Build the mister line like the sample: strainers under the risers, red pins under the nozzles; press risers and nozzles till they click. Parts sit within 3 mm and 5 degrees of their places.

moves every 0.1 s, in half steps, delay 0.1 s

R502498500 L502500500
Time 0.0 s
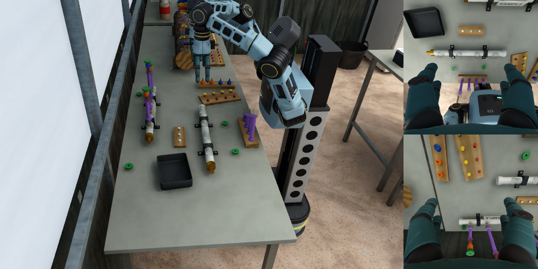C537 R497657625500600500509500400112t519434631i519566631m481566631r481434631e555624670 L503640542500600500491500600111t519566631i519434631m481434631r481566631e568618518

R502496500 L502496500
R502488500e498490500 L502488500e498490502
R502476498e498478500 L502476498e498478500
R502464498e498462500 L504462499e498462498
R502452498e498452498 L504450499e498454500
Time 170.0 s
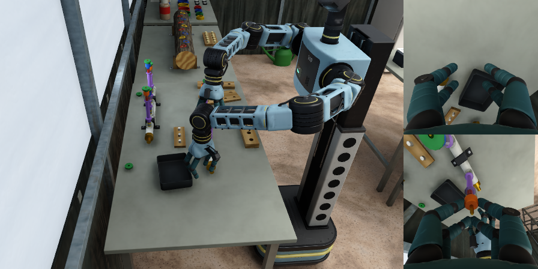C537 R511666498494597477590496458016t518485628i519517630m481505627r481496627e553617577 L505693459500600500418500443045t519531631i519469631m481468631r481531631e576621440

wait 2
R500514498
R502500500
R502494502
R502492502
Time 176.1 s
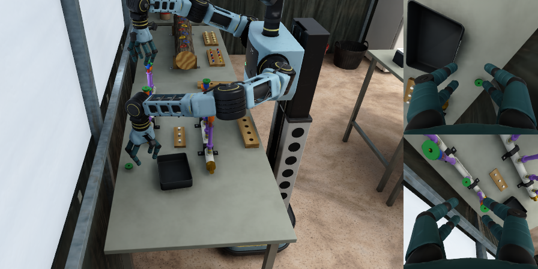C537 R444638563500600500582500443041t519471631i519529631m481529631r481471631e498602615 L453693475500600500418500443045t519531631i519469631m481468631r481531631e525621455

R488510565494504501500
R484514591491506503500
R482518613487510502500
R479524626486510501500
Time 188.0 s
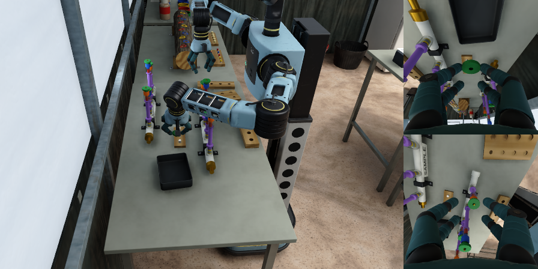C537 R503655580501600496594500534042t519471631i519529631m481529631r481471631e506608658 L483675497496590543400498493028t519523631i519478631m481480630r481521630e554624439

R502490502 L604408521500550498500t500494499i500509498r500494499
L600416522500546498500t500496499i500507498m500503499r500497499
L589428522500542498500t500497499i500505499m500499500r500501500
R502500502 L579444522500536498500i500504499m500497501r500503501
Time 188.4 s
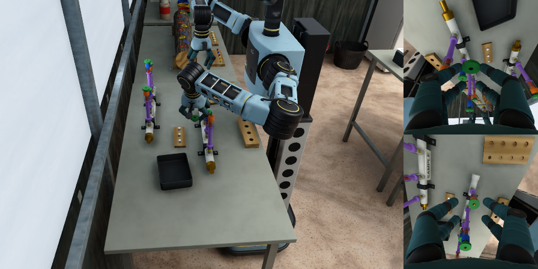C537 R503652580500600500594500534042t519471631i519529631m481529631r481471631e505606656 L503658501509590542403498524027t519522631i519479631m481485629r481516629e562623438

L565462522500528498500t500498500i500503499r500503501
L551478519501522496500m500497501r500503501
L534492514500516498500i500503499
L521502510500510498500t500498499r500502500
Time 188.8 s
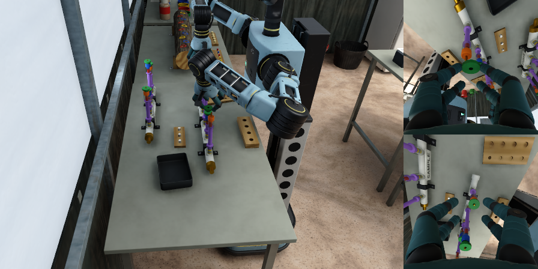C537 R503653580500600500594500534042t519471631i519529631m481529631r481471631e505606656 L513653504515590540408499538028t519522631i519478631m481482630r481519630e563622438

hold
Lt500499499i500502499m500499500
Lt500499500i500502500
Lm500499500
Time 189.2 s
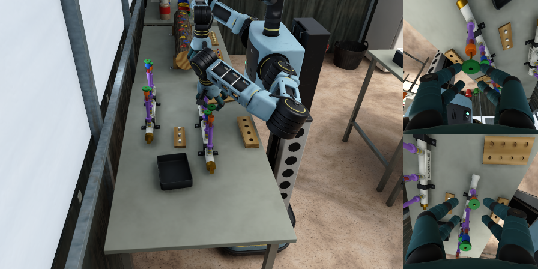C537 R503653580500600500594500534042t519471631i519529631m481529631r481471631e505606656 L515653505518590540409500542028t519523631i519478631m481480631r481521630e563623438

Lt500498500i500504500m500501500r500499500
hold
Li500503499m500500499r500500501
Lm500499500r500501500
Li500502499
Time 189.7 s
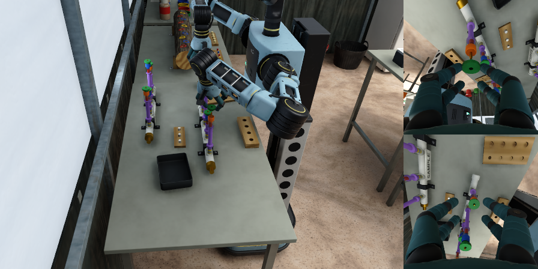C537 R503653580500600500594500534042t519471631i519529631m481529631r481471631e505606656 L515653505518590540409500542028t519523631i519478632m481481630r481521631e563623438

hold
hold
L502506500
L504512501
L504516501
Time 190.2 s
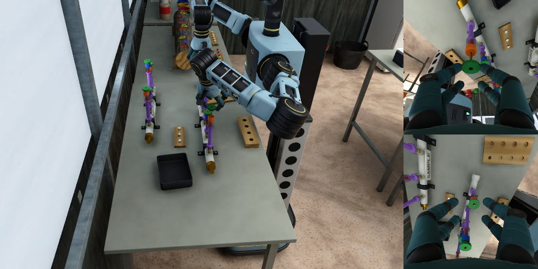C537 R503653580500600500594500534042t519471631i519529631m481529631r481471631e505606656 L515654505518590540409500542028t519522631i519478631m481480631r481521630e564623437

L504518503
L502520502
L502522502
L502520500
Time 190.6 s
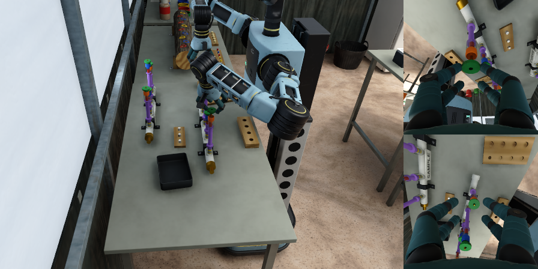C537 R503653580500600500594500534042t519471631i519529631m481529631r481471631e505606656 L515656505518590540409500542028t519522631i519478631m481480631r481521630e564623437

L502516500t500499500i500502500
L502510502t500499500i500501500
L502506502t500501500i500499500m500499500r500501500
Lt500503500i500497500m500496500r500504500
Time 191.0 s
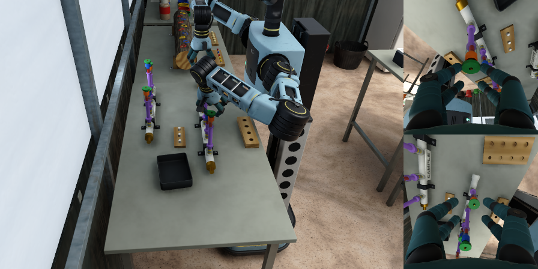C537 R503653580500600500594500534042t519471631i519529631m481529631r481471631e505606656 L515659505518590540409500542029t519523631i519478631m481480631r481521630e565624437

Lt500506500i500495500m500494500r500506500
L504492503495500503500t500508500i500492500m500491501r500508501
L503484507489500506500
L505472515480500509500m500495500
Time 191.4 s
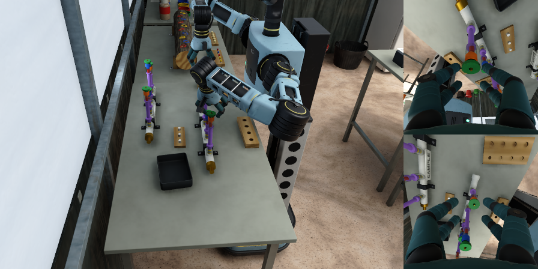C537 R503653580500600500594500534042t519471631i519529631m481529631r481471631e505606656 L515659505517591539409499542042t519530631i519472632m481473631r481528631e564624437

L505466527471500513500t500501500m500497500r500502500
L500466547465500516500e427450521
L489470563460500519500e400438535
L479482569460500517500e390432549
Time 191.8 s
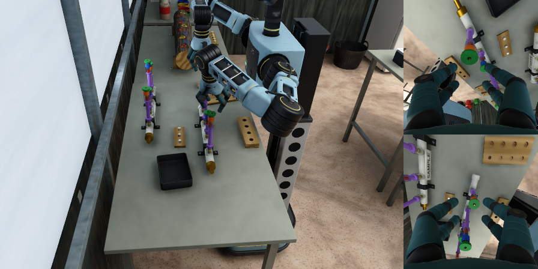C537 R503653580500600500594500534042t519471631i519529631m481529631r481471631e505606656 L515655508511596526409500542046t519531631i519469631m481470631r481530631e558620439

L473492568465500516500
L478496555473500513500
L487494538482500511500
hold
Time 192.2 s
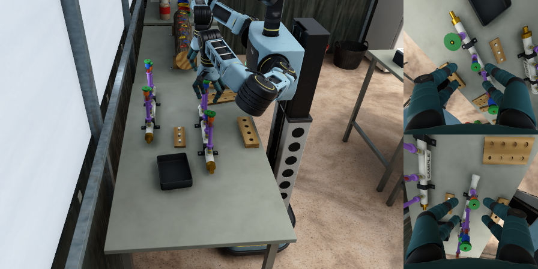C537 R503653580500600500594500534042t519471631i519529631m481529631r481471631e505606656 L511653519503600504409501542046t519531631i519469631m481469631r481531631e540609448

L501496508
hold
hold
hold
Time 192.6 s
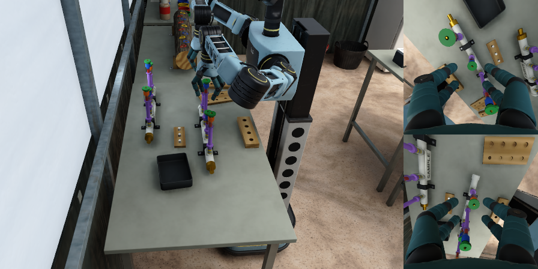C537 R503653580500600500594500534042t519471631i519529631m481529631r481471631e505606656 L510652521500600500409500542046t519531631i519469631m481469631r481531631e537607450

hold
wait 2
L502500498
hold
hold
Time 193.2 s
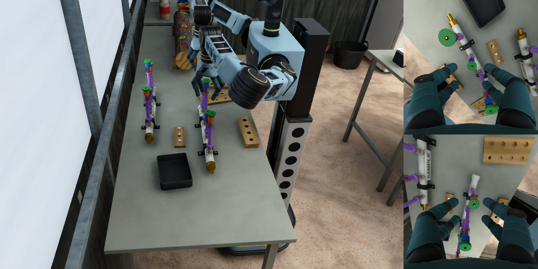C537 R503653580500600500594500534042t519471631i519529631m481529631r481471631e505606656 L510652521500600500409500542046t519531631i519469631m481469631r481531631e537607450

hold
R501494508t500494500i500506500m500506500r500494500 L496492491t500505500i500494500m500494500r500506500
R500488520t500486500i500514500m500514500r500486500 L485482481t500512500i500488500m500488500r500512500
R499476538 L468464462
R499468553 L455450447
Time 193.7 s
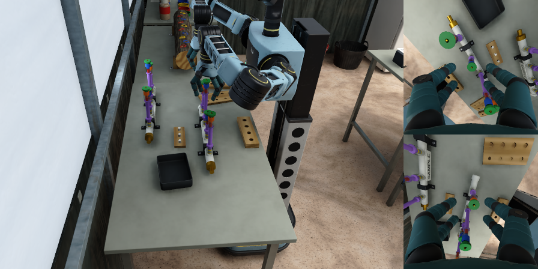C537 R503652581500600500594500534053t519465631i519534631m481534631r481466631e506606657 L509651520500600500409500542056t519537631i519464632m481465631r481535631e538607450

R497462562 L447440436
R497462562 L447440434
R499466551 L457448446m500499500r500501500
R500472535 L470460462
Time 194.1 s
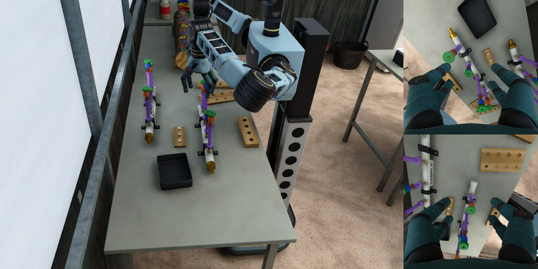C537 R502646591500600500594501534069t519457631i519542631m481542631r481457631e511607665 L500642510500600501409500542069t519543631i519457631m481458631r481542631e541608448

R501482518 L485476479
hold
hold
hold
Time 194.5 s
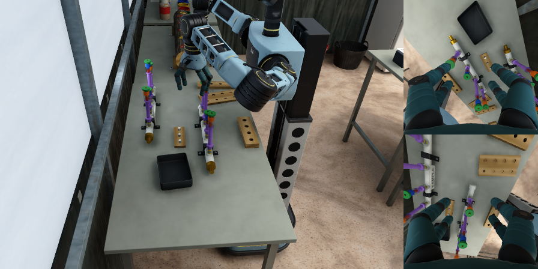C537 R502643595500600500594500534069t519457631i519543631m481542631r481457631e514607668 L496637505500600500409500542069t519543631i519457631m481457631r481543631e541607448

hold
hold
hold
hold
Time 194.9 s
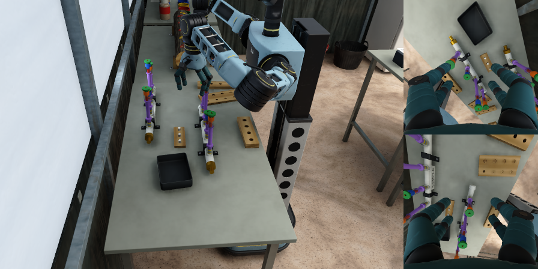C537 R502643595500600500594500534069t519457631i519543631m481542631r481457631e514607668 L496637505500600500409500542069t519543631i519457631m481457631r481543631e541607448

hold
hold
hold
hold
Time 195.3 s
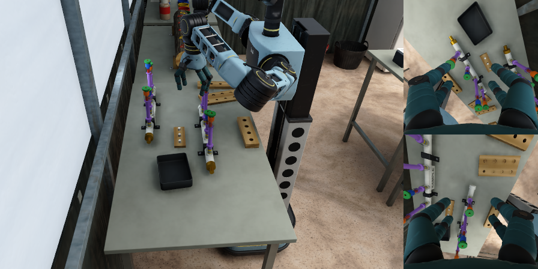C537 R502643595500600500594500534069t519457631i519543631m481542631r481457631e514607668 L496637505500600500409500542069t519543631i519457631m481457631r481543631e541607448

done
